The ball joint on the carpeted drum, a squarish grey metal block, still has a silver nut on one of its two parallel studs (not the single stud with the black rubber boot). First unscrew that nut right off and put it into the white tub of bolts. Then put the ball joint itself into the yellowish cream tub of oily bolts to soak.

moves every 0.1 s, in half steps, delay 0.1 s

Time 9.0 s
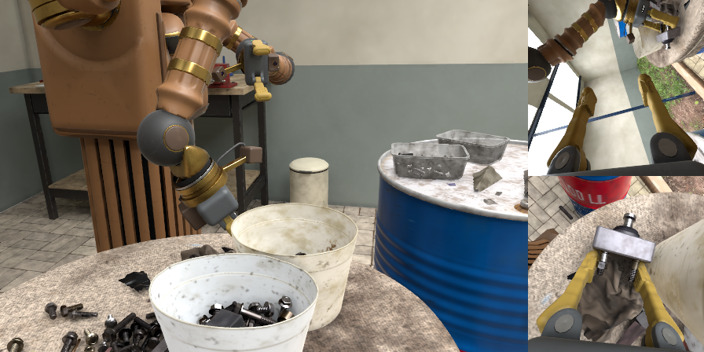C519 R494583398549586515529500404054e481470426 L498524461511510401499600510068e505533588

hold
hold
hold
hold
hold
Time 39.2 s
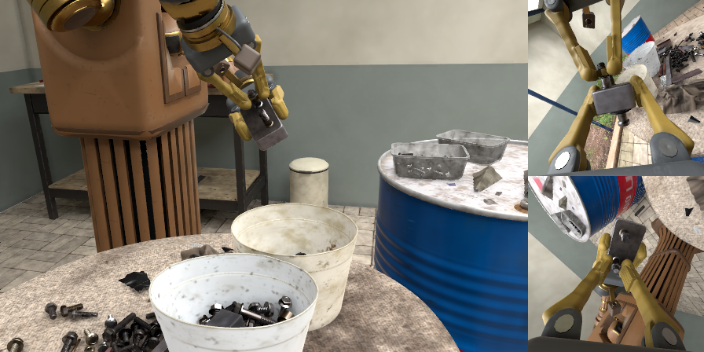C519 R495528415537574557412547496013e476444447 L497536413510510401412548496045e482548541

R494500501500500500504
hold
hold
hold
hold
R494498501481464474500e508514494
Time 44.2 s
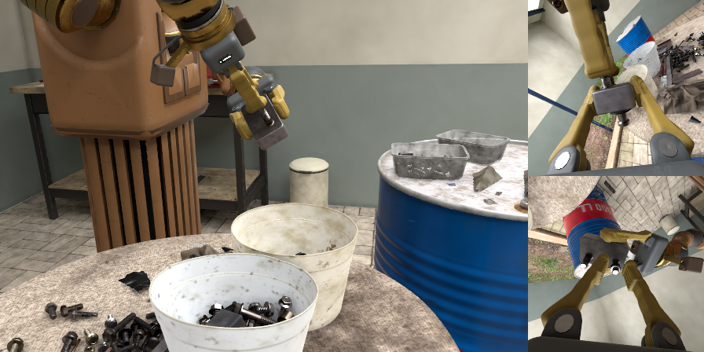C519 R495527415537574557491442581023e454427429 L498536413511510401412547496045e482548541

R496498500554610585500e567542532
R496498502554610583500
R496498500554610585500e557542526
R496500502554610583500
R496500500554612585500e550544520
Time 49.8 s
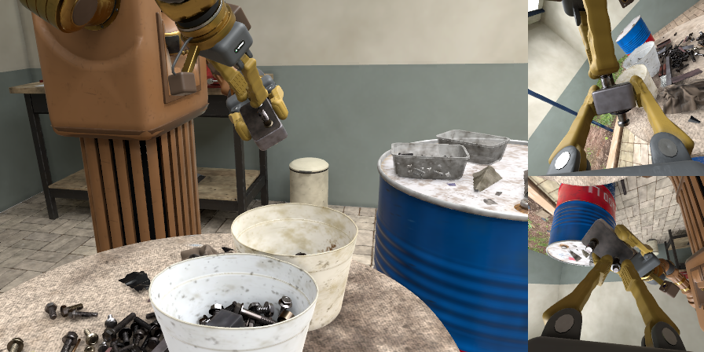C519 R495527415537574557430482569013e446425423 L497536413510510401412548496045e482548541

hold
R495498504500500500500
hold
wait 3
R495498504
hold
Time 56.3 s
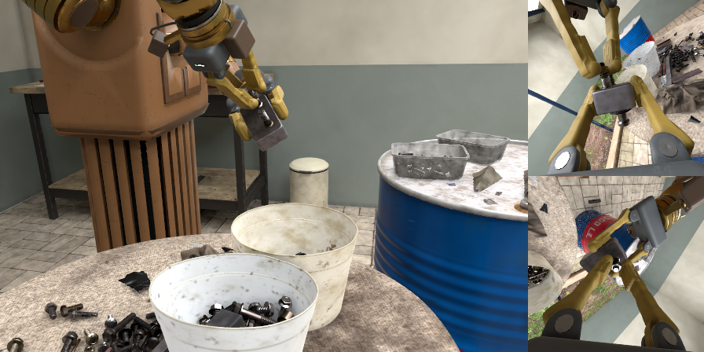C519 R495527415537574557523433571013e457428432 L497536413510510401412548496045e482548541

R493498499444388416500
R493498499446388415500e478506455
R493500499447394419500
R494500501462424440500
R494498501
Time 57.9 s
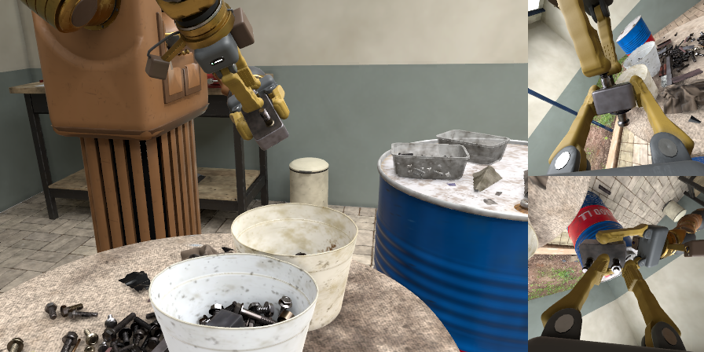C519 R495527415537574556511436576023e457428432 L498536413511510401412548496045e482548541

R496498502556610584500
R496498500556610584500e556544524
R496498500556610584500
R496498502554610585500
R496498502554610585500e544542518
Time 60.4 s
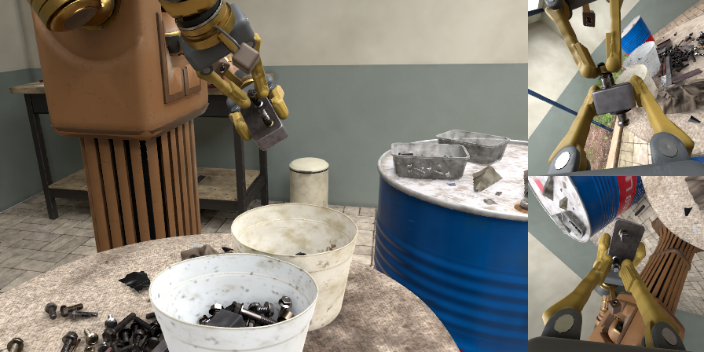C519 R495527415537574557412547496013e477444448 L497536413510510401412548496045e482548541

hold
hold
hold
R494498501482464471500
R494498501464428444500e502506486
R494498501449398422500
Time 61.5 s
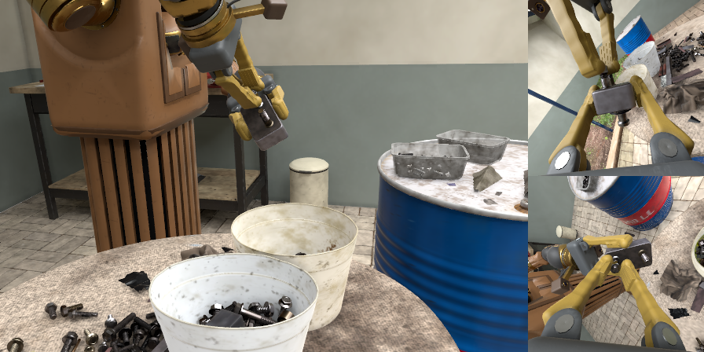C519 R495527415537573557504560420013e473440444 L497536413510510401412548496045e482548541

R493498499443388414500
R494498501443388414500
R494498501443388414500e491496478
R494498501443388414500
R493500499444388416500e492500475
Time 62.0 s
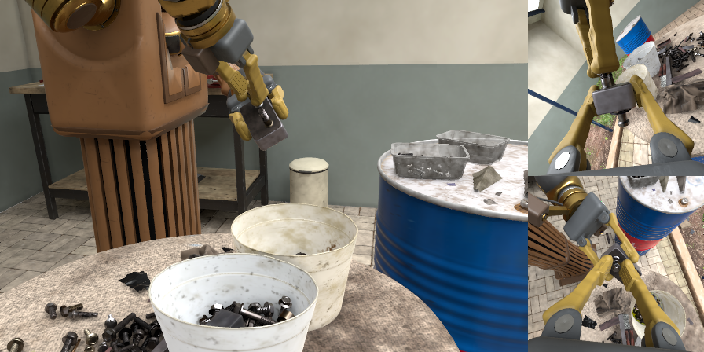C519 R495527415537573557584499446013e469435441 L497536413510510401412548496045e482548541

R493500499444388416500
R493498499443388414500e489498472
R493498499443388414500
R493498499443388414500
R494498501443388414500e484498468
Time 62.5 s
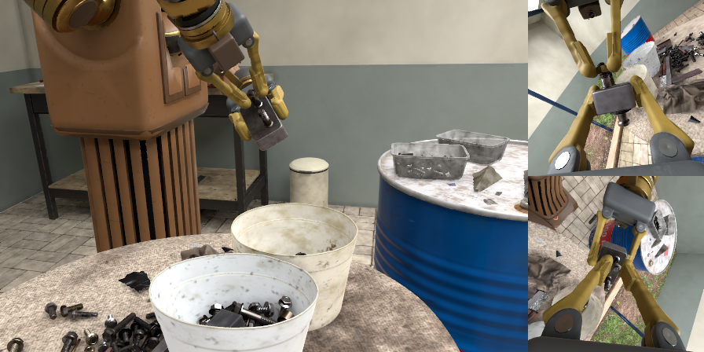C519 R495527415537574557574440530013e463431436 L497536413510510401412548496045e482548541

R494498501443388414500
R493498499443388414500
R494498501444388416500e479502461
R493498499444388416500
R493498499443388414500e477506458
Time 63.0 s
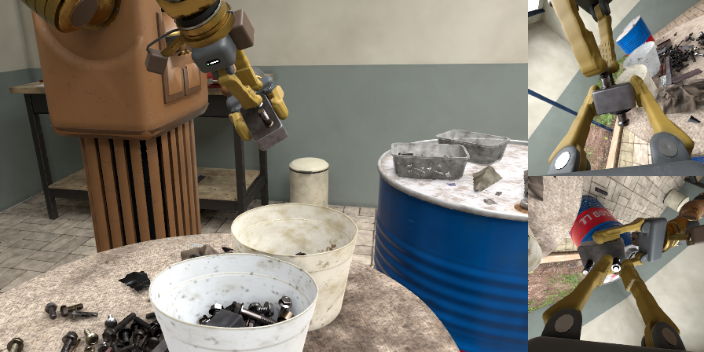C519 R495527415537574557484445582013e454426429 L497536413510510401412548496045e482548541

R494498501447394419500
R494498501462424440500
R494498501478458468500
hold
hold
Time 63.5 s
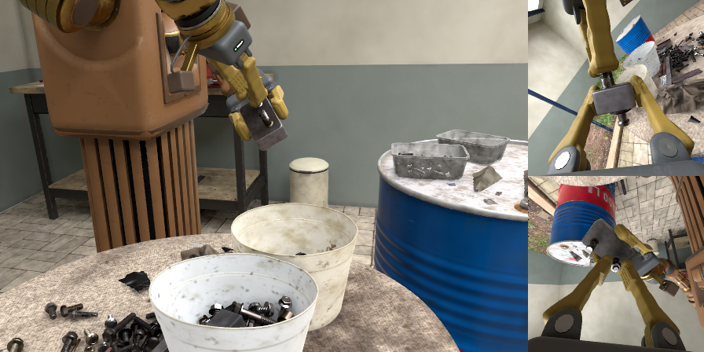C519 R495527414537574557431481569013e447425424 L497536413510510401412548496045e482548541

hold
hold
R493500499518534527514
R494500501535570554510e563530525
R496500500548600577500
R496498502554608583500
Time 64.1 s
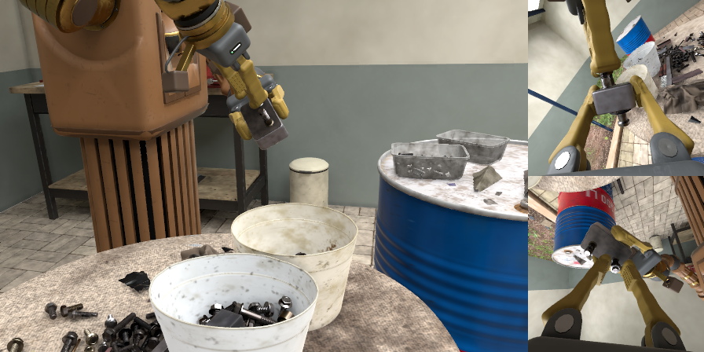C519 R494527414537574557453462580023e452426427 L497536413511510401412548496045e482548541

R496498502554610583500e570538535
R496498502554610585500
R496498502554610585500
R496498502554610585500e557542526
R496498500554610583500
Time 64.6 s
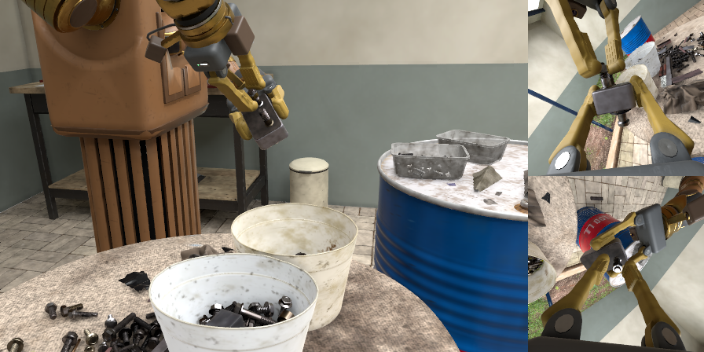C519 R495527414536574557549433556023e461430435 L498536413511510401412548496045e482548541

R496498500554610583500e552544524
R496498502554610585500
R495498503554610585500
R496498502554612585500e541542516
R494498501554612583500
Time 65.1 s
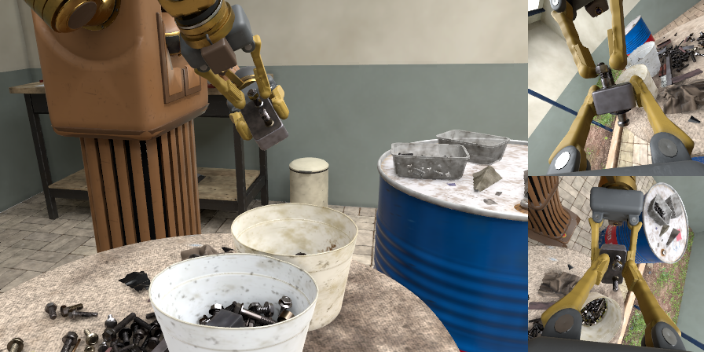C519 R495527414536574557593476472023e467434440 L498536413511510401412548496045e482548541

R496498500554612583500e538542515
R496498502554610583500
R496498502556610584500e534542510
R496500502556610584500
R494500501554610585500
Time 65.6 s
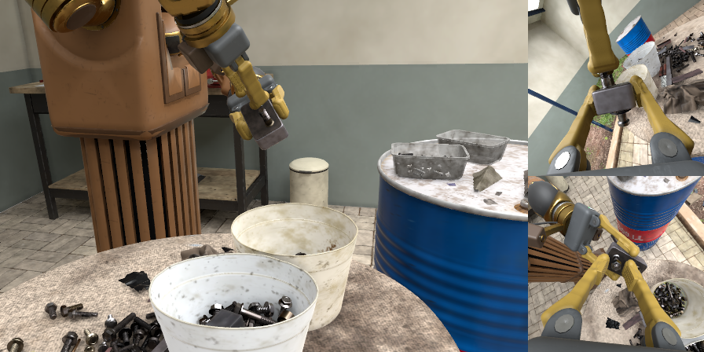C519 R495527414537574557537545418023e472439444 L497536413511510401412548496045e482548541

R494500501554610585500e529536508
R496498500554612583500
R496498502554612583500e529538508
R496498502554612585500
R495498503552604579486
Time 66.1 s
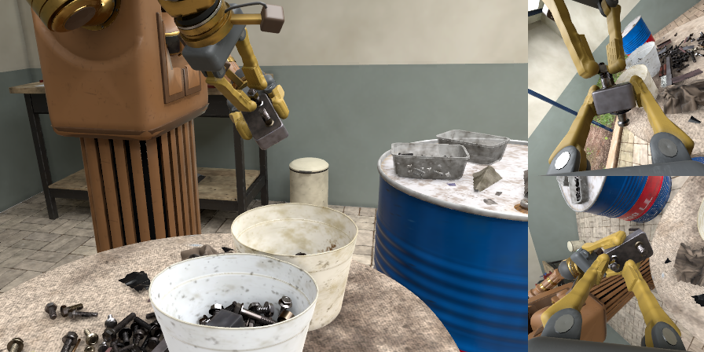C519 R495527414537574556441566453023e476443447 L497536413510510401412548496045e482548541

R494498501537574558500e518530500
R496498500519540531500
hold
hold
R494498501500500500495
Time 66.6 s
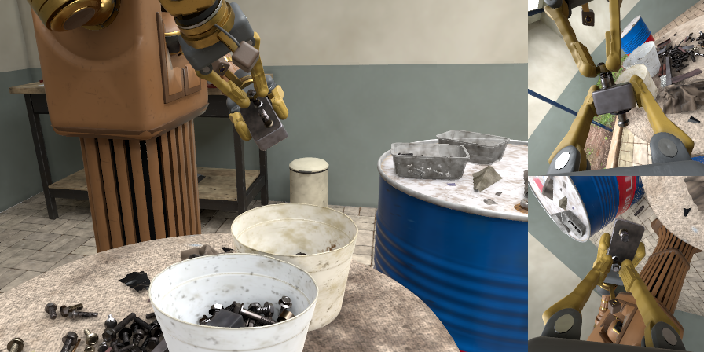C519 R495527414537574557412547496013e477445448 L497536413510510401412548496045e482548541

R494498501500500500504
hold
R494500501
hold
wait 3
R494498501480464472500
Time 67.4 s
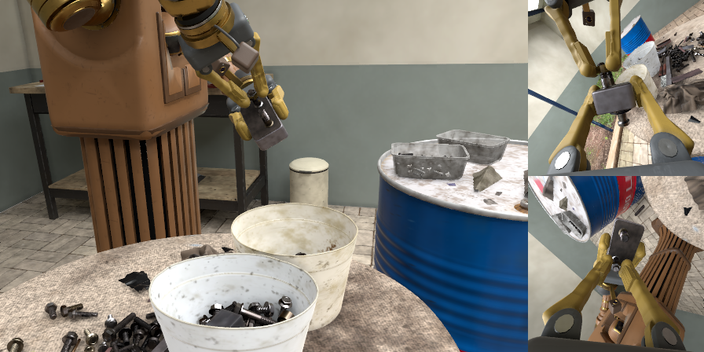C519 R495527415537574557412547496013e477445448 L497536413510510401412548496045e482548541

R494498501462428445500e501506488
R494498501449398422500
R494498501446390417500e498502483
R495498498444388416500
R493500499444388416500e496500482
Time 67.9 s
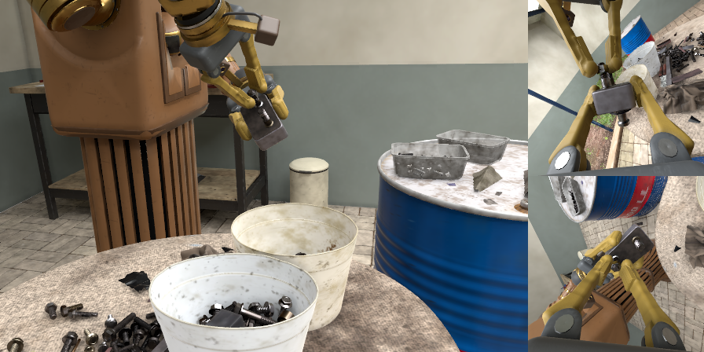C519 R495527415537574557456568441013e475442446 L497536413510510401412548496045e482548541

R494498501443388414500
R494498501445388413500e495500480
R494498501446388415500
R494498501444388416500
R493498499444388416500e492498479
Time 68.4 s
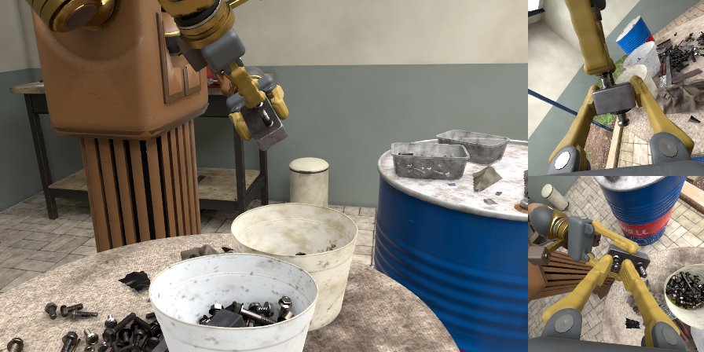C519 R495527415537573557552534422013e471437443 L497536413510510401412548496045e482548541

R493498499443388414500
R493498499446388415500e492500475
R494498501443388414500
R494498501444388416500e490498474
R494498501443388414500
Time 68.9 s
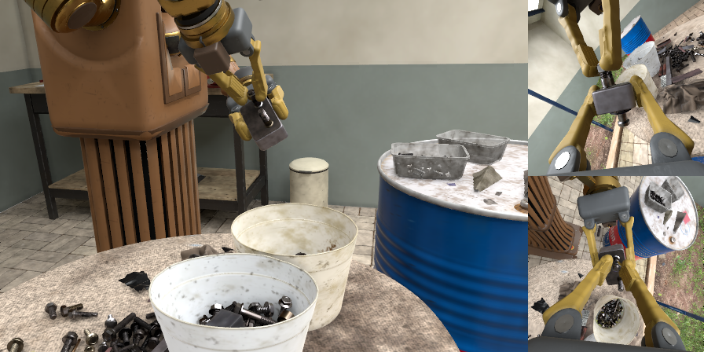C519 R495527414537574557592464487013e465433439 L497536413510510401412548496045e482548541

R494498501444388416500e487500469
R493498499446388415500
R493498499446388415500e485500465
R493498499443388414500
R494498501443388414500e483500464
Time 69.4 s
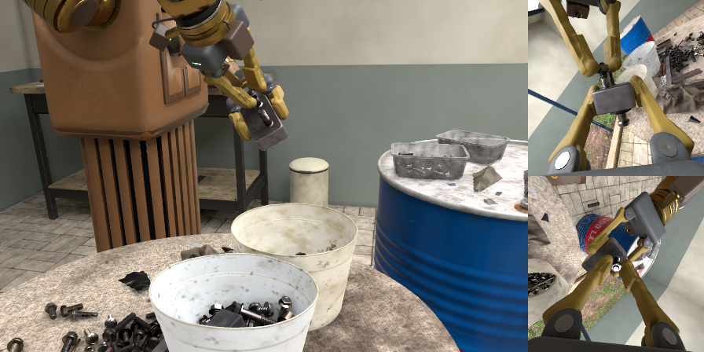C519 R495527414537573557533432566013e458428433 L497536413510510401412548496045e482548541

R494500501443388414500
R493498499444388416500e476504456
R493498499447394419500
R493498499462424440500
hold
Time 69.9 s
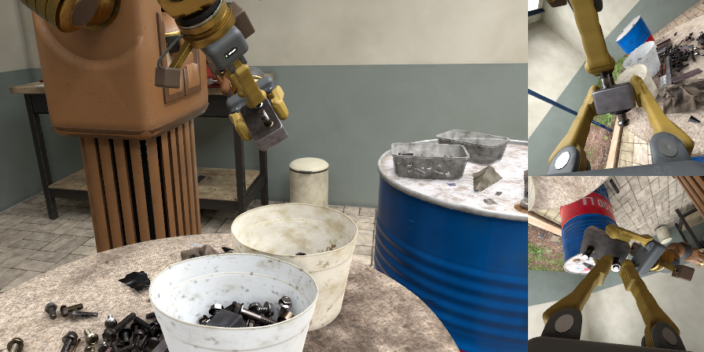C519 R495527414536574557440472575013e448425424 L497536413511510401412548496045e482548541

hold
hold
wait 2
R495498504
R495498504500500500500
hold
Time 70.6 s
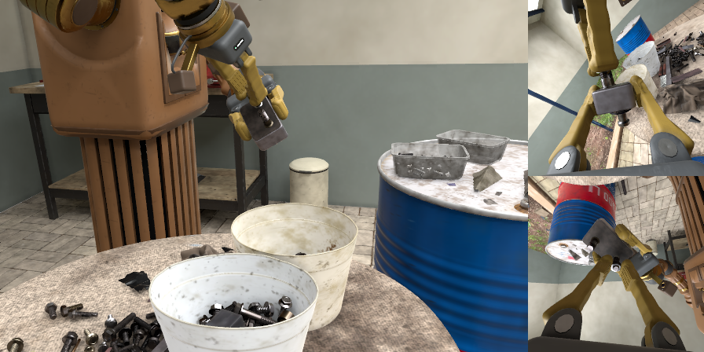C519 R495527414537573557430481569013e447425424 L497536413510510401412548496045e482548541

hold
hold
R494500501516534528515
R493500499533570555510
R493500499548600577500e573534536
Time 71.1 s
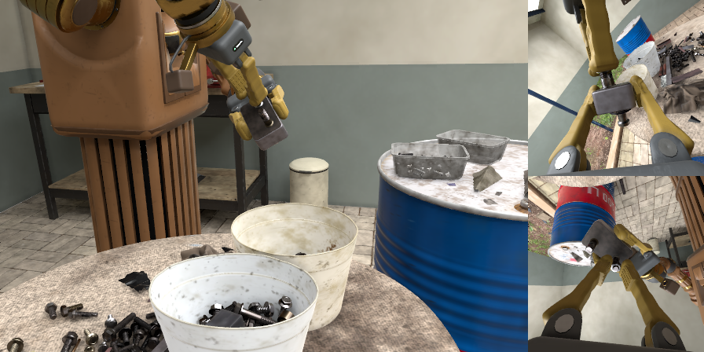C519 R494527414536574557445468577023e449425425 L497536413511510401412548496045e482548541

R496498500554608583500
R496498502554610583500
R496498502554610585500e567540532
R496498502554610585500
R496498502554610585500e560544527
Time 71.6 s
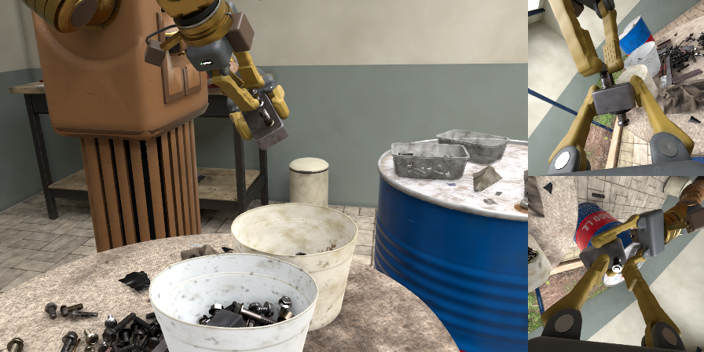C519 R494527414536574557540433562023e459429434 L497536413511510401412548496045e482548541

R496498502554610583500
R496498500554610583500e551542522
R494498501554612583500
R496500500554612585500e546544518
R496500502556612584500
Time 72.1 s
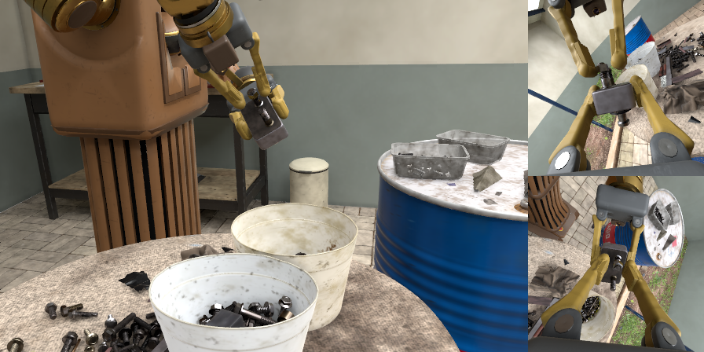C519 R494527414537574556593469480023e466433439 L497536413511510401412548496045e482548541

R496500502556610584500e540544514
R496498502554610583500
R496498500554610585500e537542513
R496498502554610585500
R496498500554610585500e533540508
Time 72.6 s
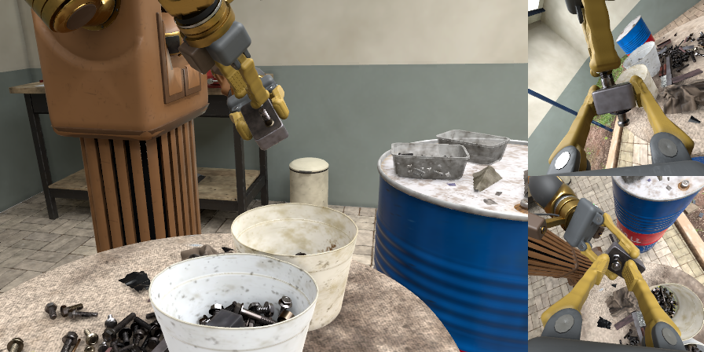C519 R495527414536574557546539420023e472438443 L498535413511510401412548496045e482548541

R495498503554610583500
R495498503554612583500e529538508
R495498503554612583500
R494498501554610585500e525538506
R496498500554610585500
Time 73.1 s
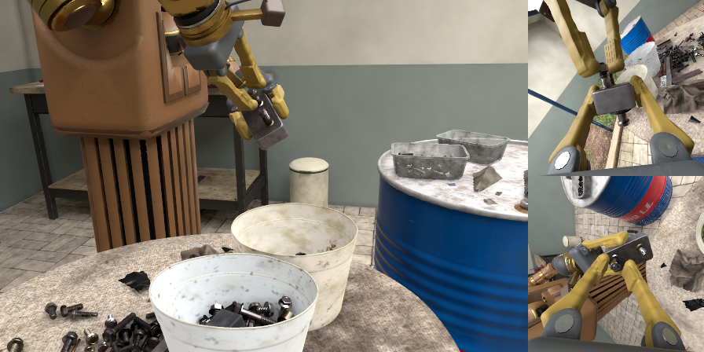C519 R494527414537574557449567446023e475442446 L497536413510510401412548496045e482548541

R496498500552604579486
R496498502536576556500e519528502
R496498502519540531500
R494500501507514510500
hold
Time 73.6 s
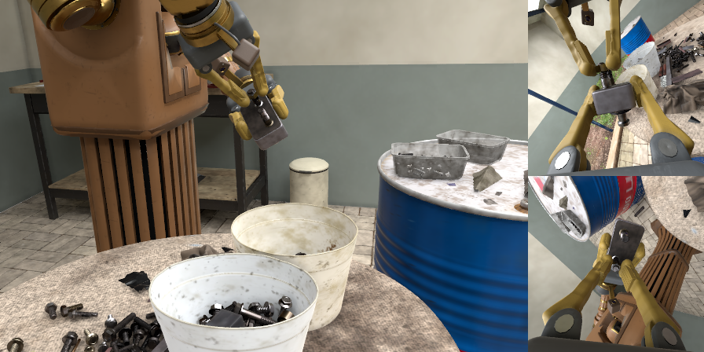C519 R495526414537574557412547495013e477444448 L497536413510510401412548496045e482548541

R494500501500500500495
R494500501500500500504
hold
hold
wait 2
R494498501481464474500
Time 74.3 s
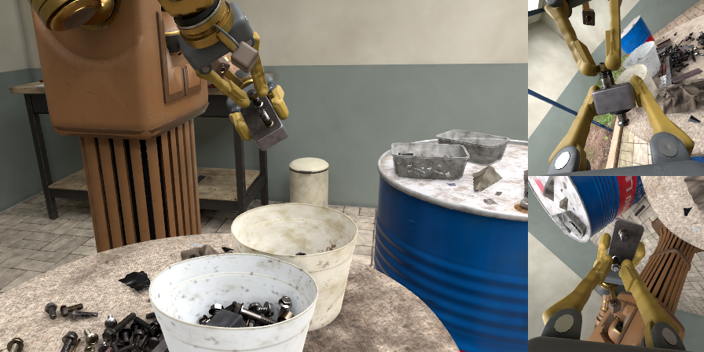C519 R495527414537573557412547496013e477445447 L497536413510510401412548496045e482548541

R494498501462428445500e502506490
R494498501449398422500
R494500501446390417500
R494500501444388416500e497500484
R494500501444388416500
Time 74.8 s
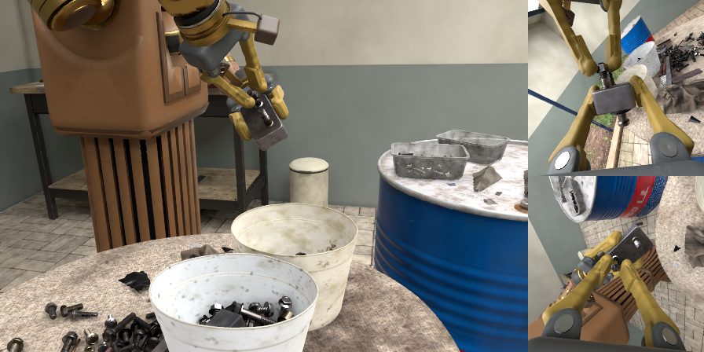C519 R495527414537573557456568441013e474441445 L497536413510510401412548496045e482548541

R494498501443388414500e497502484
R494498501443388414500
R493498499443388414500e495500480
R493498499444388416500
R493500499444388416500
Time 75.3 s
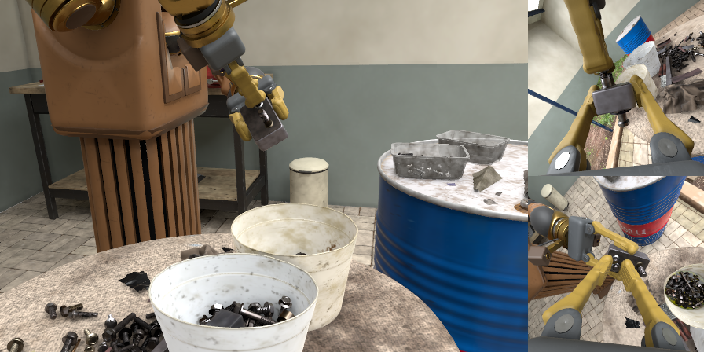C519 R495526414537574557552534422013e471437443 L497536413510510401412548496045e482548541

R494500501444388416500e490498476
R494500501443388414500
R494498501443388414500e490500476
R494498501444388416500
R493498499444388416500e489500472
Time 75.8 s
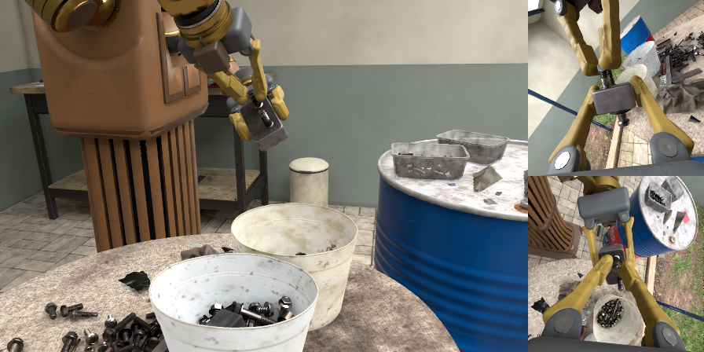C519 R495526414537574557592464487013e465433439 L497536413510510401412548496045e482548541

R493500499444388416500
R493500499443388414500e485498465
R494500501445388413500
R494498501443388414500e483500464
R494500501444388416500
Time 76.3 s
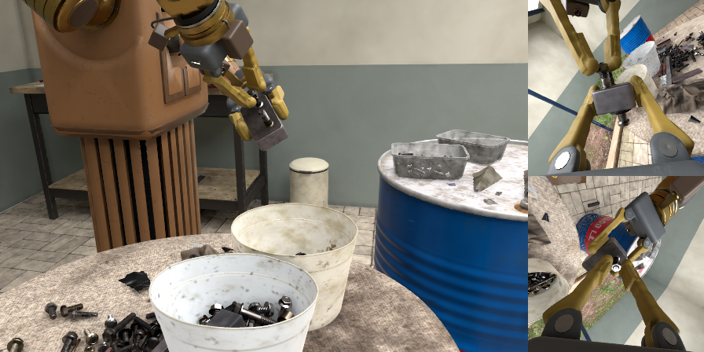C519 R495526414537573557533432566013e458428432 L497536413510510401412548496045e482548541

R493498499444388416500
R494498501444388416500e475504457
R493498499447394419500
R494500501462424440500
hold
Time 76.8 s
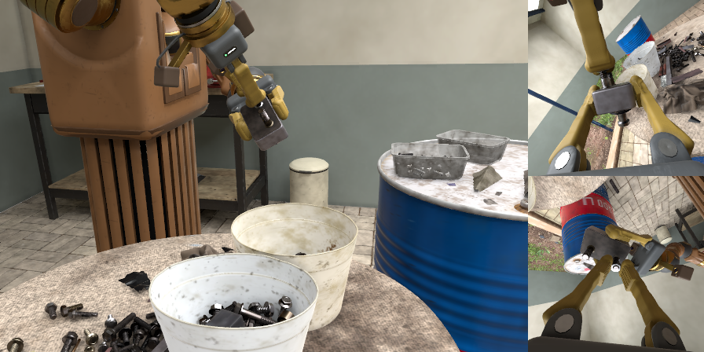C519 R495526414536574557440472575013e448425425 L497536413511510401412548496045e482548541

R494498501492486488500
hold
hold
R494500501
R495498504
hold
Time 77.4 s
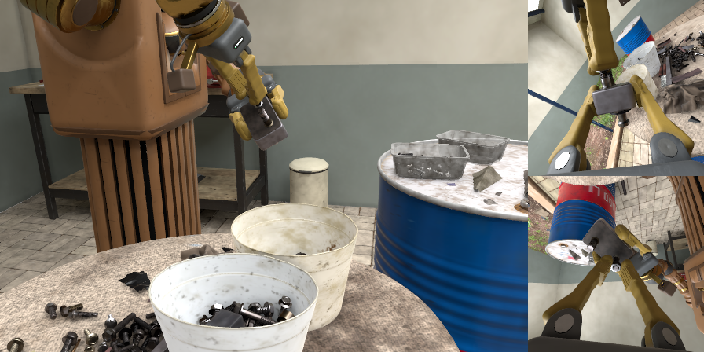C519 R495526414537573557430482569013e447424424 L497536413510510401412548496045e482548541

R495498504500500500500
hold
hold
hold
R494500501518534527514
R493500499535570554510
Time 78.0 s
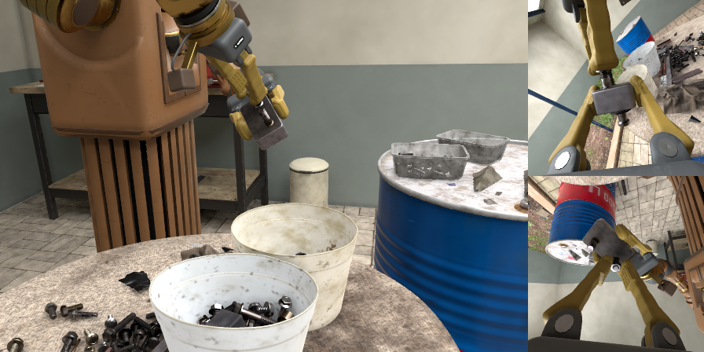C519 R494526414537573557433478571019e447424424 L498535413510510401412548495045e482548541

R495500498548600577500e575534535
R497498499552608584500
R496500502554610585500
R496498502554610583500e567542532
R495500503554610583500
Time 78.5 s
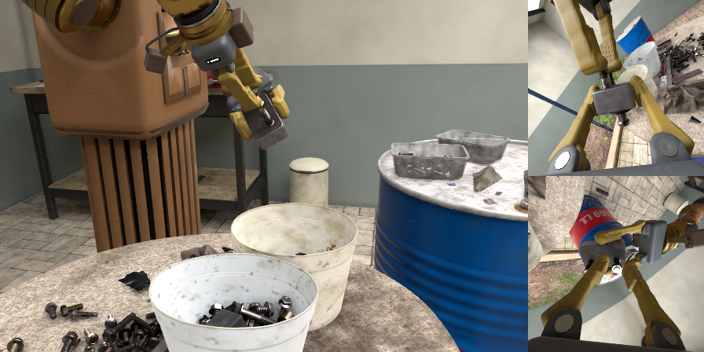C519 R494527414537574557521434572023e457428432 L498536413511510401412548496045e482548541

R496498502554610585500
R496498502554610585500e553542523
R496498500554610585500
R494500501554610583500e550544520
R496500502554612583500
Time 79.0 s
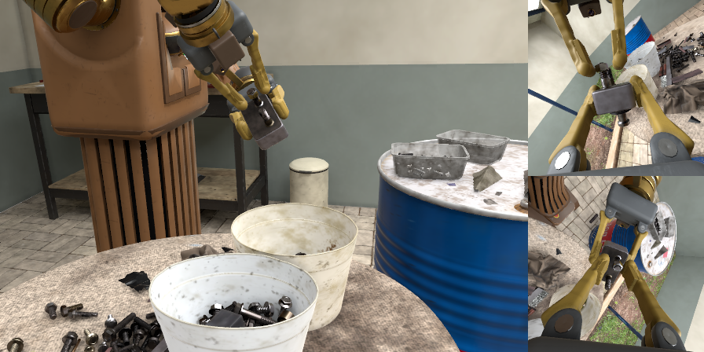C519 R494527414536574557590457499023e465432438 L497536413511510401412548496045e482548541

R496498502554612583500e544544517
R496498502554612585500
R496498500556610584500
R496498500556610584500e534540510
R496498500555610582500
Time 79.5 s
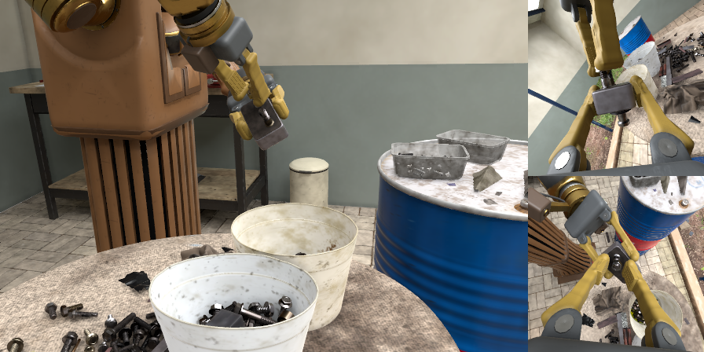C519 R495527414537574557562526426023e470437442 L497536413511510401412548496045e482548541

R495498503554610585500e533540513
R495498503554610585500
R495498503554610585500e529538510
R496500500554610583500
R496500502554610585500e527538509
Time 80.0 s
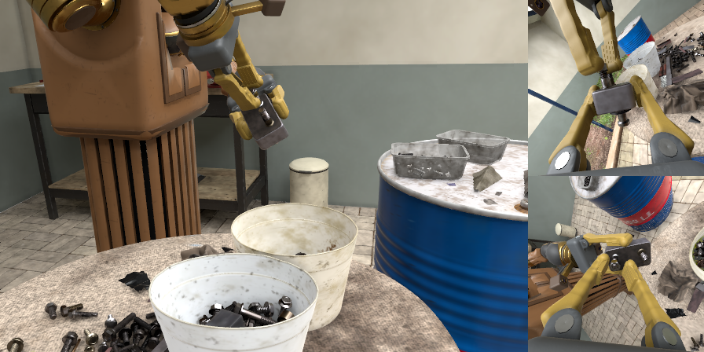C519 R494527414537574557468567434023e474442446 L497536413510510401412548496045e482548541

R496498502554612585500
R496498502552606579486
R494498501536576556500e519528502
R494498501519540531500
hold
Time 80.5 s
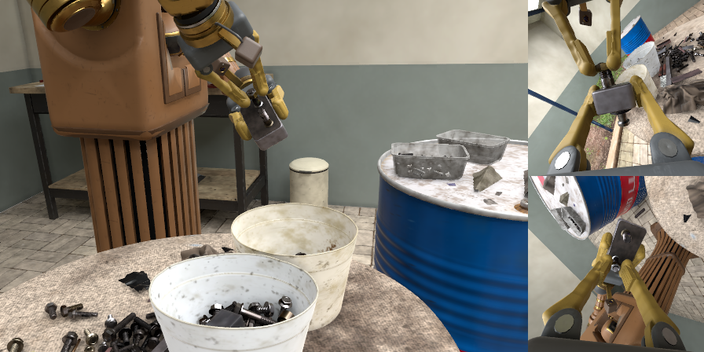C519 R495526414537574557412548495013e477444447 L497536413510510401412548496045e482548541

hold
R494500501500500500495
R494500501500498500504
hold
hold
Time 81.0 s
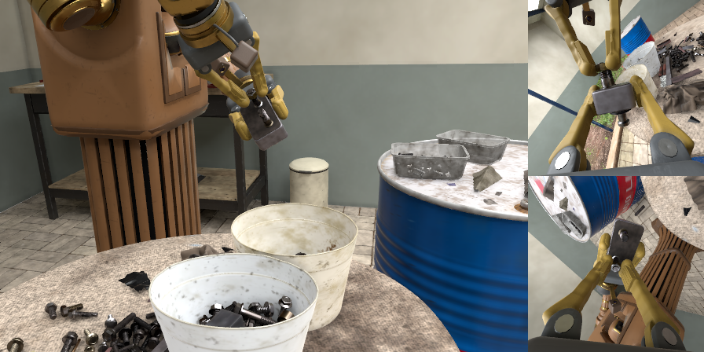C519 R495527414537574557412547496013e477445447 L497536413510510401412548496045e482548541

hold
R494498501
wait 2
R494498501482464471500
R494498501464428444500e499504489
R494498501449400422500
R494498501445392418500e497500486
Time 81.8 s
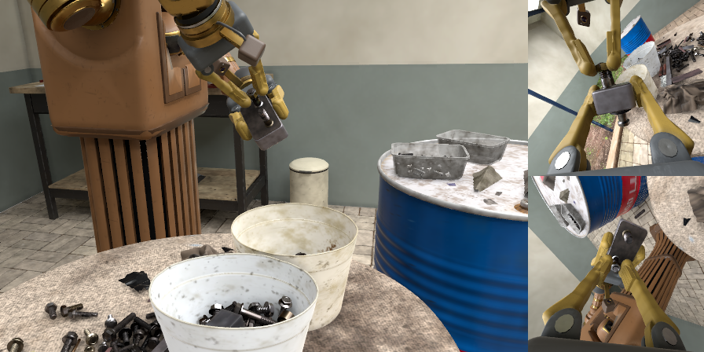C519 R495527414537573557426560470013e476443447 L497536413510510401412548496045e482548541

R494498501444390416500
R494498501444388416500e496500482
R493500499443388414500
R493500499443388414500e495500480
R493498499443388414500
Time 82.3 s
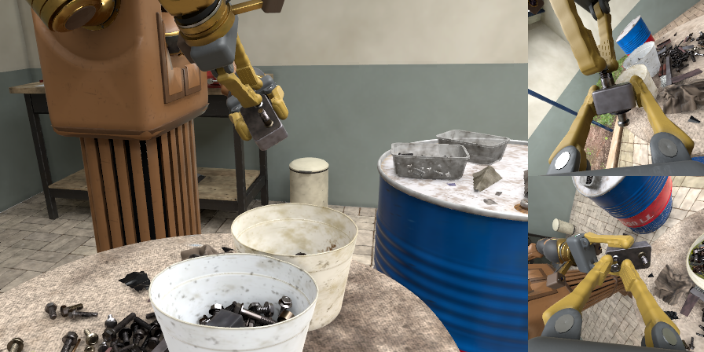C519 R495527414537574557514556418013e472439444 L497536413510510401412548496045e482548541

R493498499444388416500e495500480
R494498501444388416500
R493498499444388416500e493498477
R493498499443388414500
R493498499443388414500e490498474
